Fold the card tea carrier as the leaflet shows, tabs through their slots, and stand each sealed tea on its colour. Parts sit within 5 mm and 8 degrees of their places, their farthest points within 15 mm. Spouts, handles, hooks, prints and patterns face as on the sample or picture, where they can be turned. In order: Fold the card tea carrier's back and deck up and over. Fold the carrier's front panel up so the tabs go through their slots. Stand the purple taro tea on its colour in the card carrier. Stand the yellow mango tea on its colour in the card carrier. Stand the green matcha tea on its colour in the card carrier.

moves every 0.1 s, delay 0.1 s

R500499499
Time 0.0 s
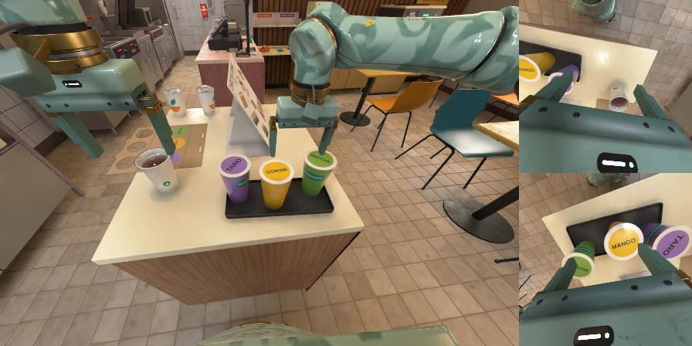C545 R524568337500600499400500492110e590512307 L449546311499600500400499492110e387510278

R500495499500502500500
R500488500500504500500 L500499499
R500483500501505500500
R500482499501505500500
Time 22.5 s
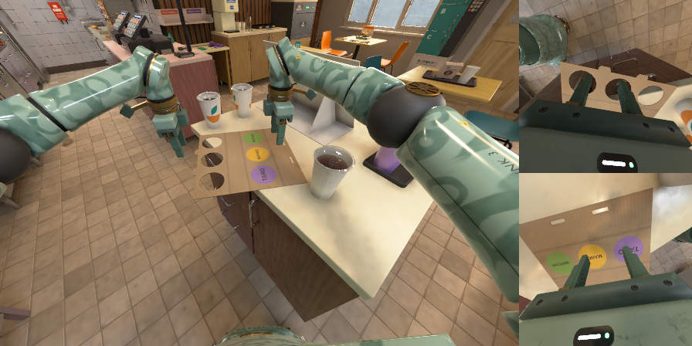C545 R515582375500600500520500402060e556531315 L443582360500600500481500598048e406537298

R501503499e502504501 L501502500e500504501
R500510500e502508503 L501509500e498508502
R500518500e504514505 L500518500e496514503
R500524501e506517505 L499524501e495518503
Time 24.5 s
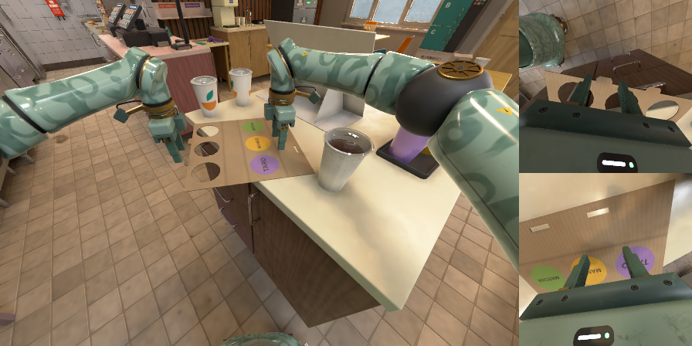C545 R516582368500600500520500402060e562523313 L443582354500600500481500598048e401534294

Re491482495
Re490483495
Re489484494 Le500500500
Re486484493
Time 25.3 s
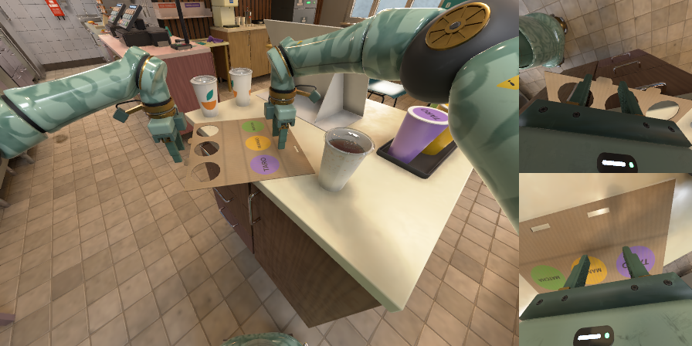C545 R516582368500600499520499402060e554510308 L443582354500600500481500598048e401533294

hold
hold
R501506497501500500500
R501511496
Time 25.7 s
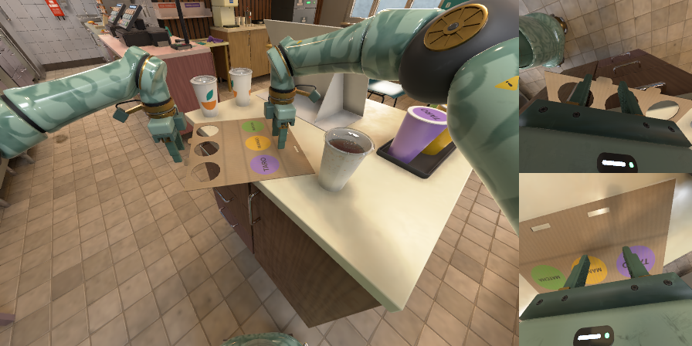C545 R516581368500600499520499402060e554510309 L443582354500600500481500598048e401533294

R501512498
R500513499e504509504
R500513499e506510504
R501511500e504508503
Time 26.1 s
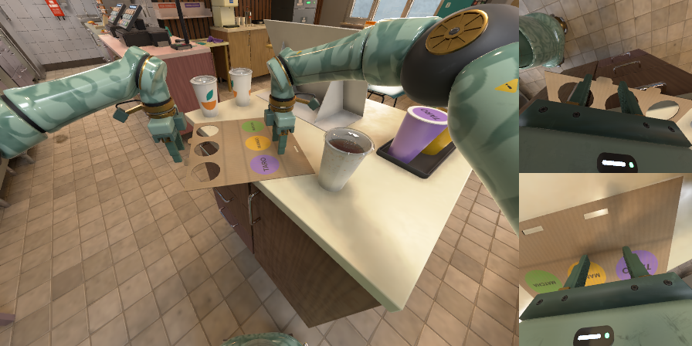C545 R516587367500600500520500402060e555512309 L443582354500600500481500598048e401534294

R501509500e502508503
R500507500e503507502
R500505499e501504502
Re502503501
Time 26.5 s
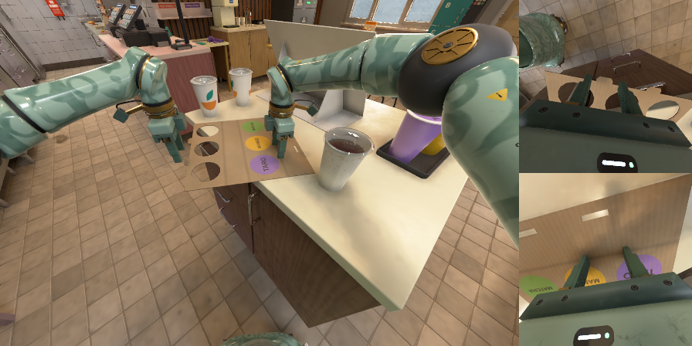C545 R516590368500600500520500402060e557515311 L443582354500600500481500598048e401534294

hold
hold
R499507500 L499506500
R499509499 L499514499501500500500
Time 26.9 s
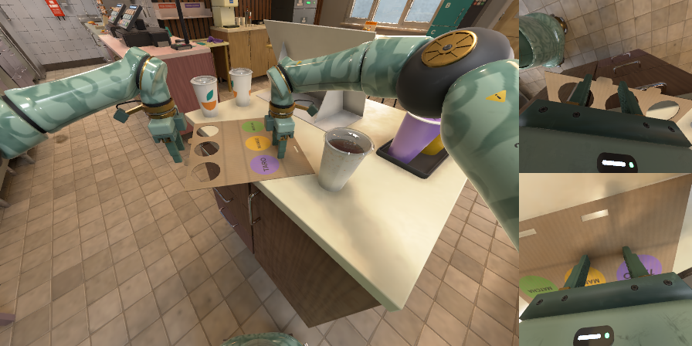C545 R516590368500600500520500402060e557516311 L443582354500600500481500598048e401534294

L499517500
L499516501
L501514501
L503512500
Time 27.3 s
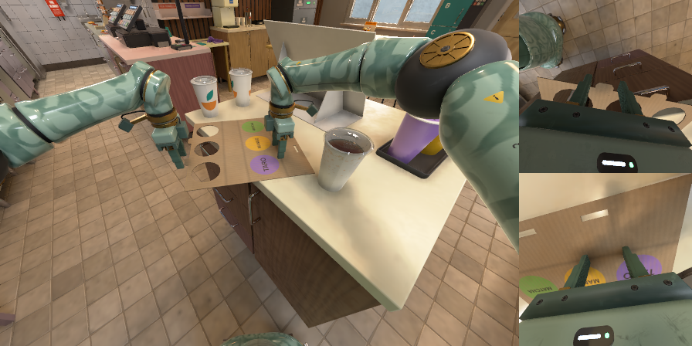C545 R516591368500600500520500402059e557516311 L443588354500600500481500598048e400538294

L504508501
L505503501
L505500501
L505499501
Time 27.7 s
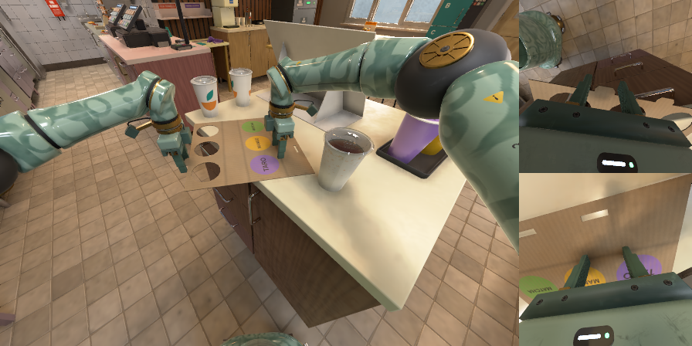C545 R516591368500600499520499402059e557516311 L444592354500600500481500598048e401540294

L503499501
L503499501500500500500
hold
hold
L503493501
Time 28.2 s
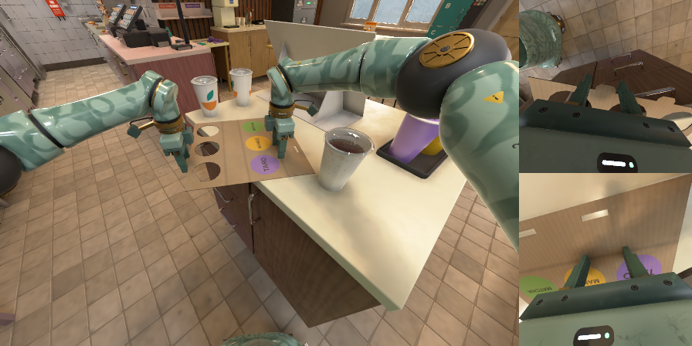C545 R516591368500600500520499402059e557516311 L445592354500600500481500598048e402540295

L504486501
L505481502
L506478502
L509474502
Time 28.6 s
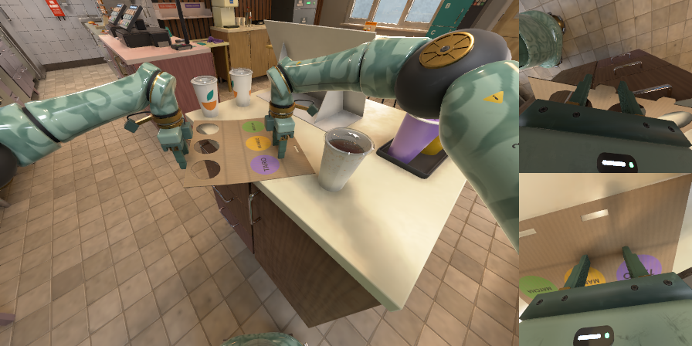C545 R516590368501600499520499402059e557516311 L446587354499600500481500598048e403537295

L511472502
L514470502
R499509500 L517469503
L520469504
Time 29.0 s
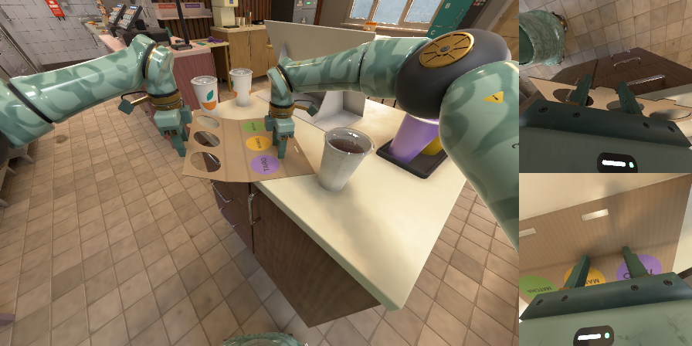C545 R516591368501600500520499402059e557516311 L449575355499600500481500598048e406530296

L522470504
L524472505
L525474505
L527477506
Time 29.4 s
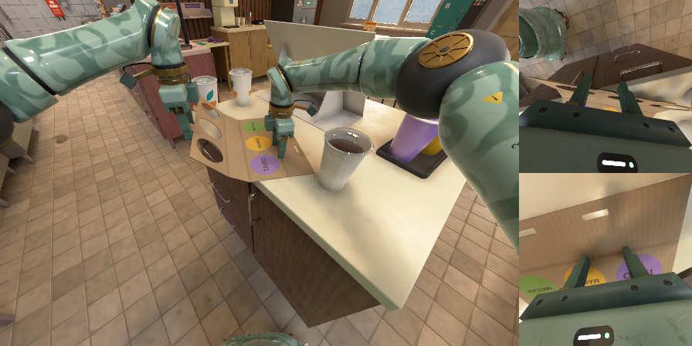C545 R516591368500600499520499402060e557516311 L457562356499600500481500598048e414522299

R499509500501501501500 L529479506
R499509500500501506500e517508502 L531482506
R499508500499500511500e528513503 L532485507
R499508500499500514500 L532489507
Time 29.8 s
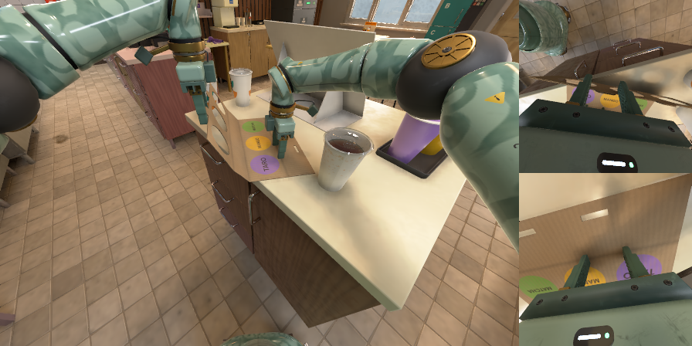C545 R516591368497600499520499402059e559517312 L469553358500600500481500598048e427516301

R500508500498500515500 L531494507500500499500
R500508500498500514500 L529502507501500497500
R500508500498500514500 L527509506501500495500
R499508500498500514500 L524514506502500491500
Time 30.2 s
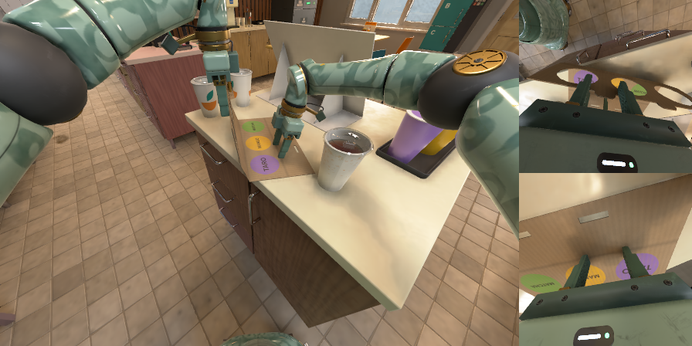C545 R516590368477597495520500402059e569522313 L482551361501600501481500598048e442514302

R500508500498500514500 L523517506502500489500
R500509500498500513500 L521518505502500488500
R500509500498500512500 L521518505502500488500
R500509500499500508500 L520517505503500489500
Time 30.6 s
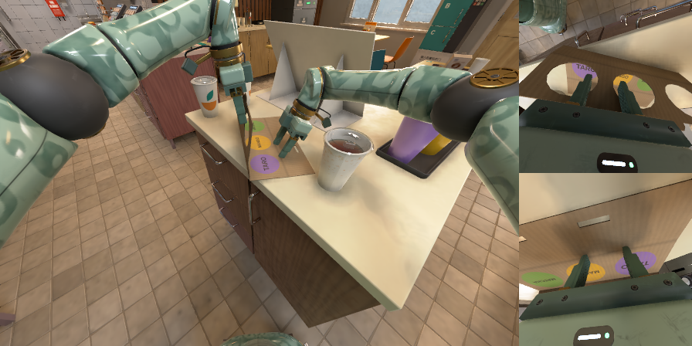C545 R516589368457590491520500402060e577527313 L492557363516599503481500598048e442521304

L520517504502500490500
L519517504501500491500
L518517504501500492500
R499510500501501499500 L516516504501500495500
